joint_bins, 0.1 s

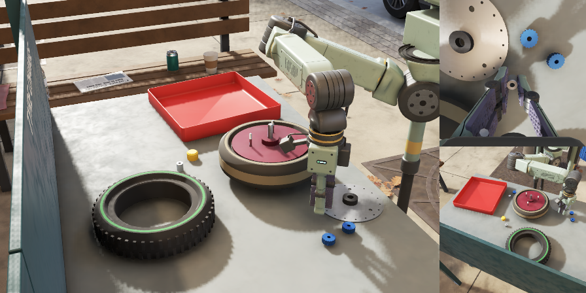R joints 32 110 -79 114 -67 92 119, 597 203 925, 0 -1 -100, 58 82 0, 13. Torso joints 598. Camera 1036 962 1547, -25 -83 -49, -95 31 -4

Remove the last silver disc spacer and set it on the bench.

128 127 126 129 126 126 129 0 128
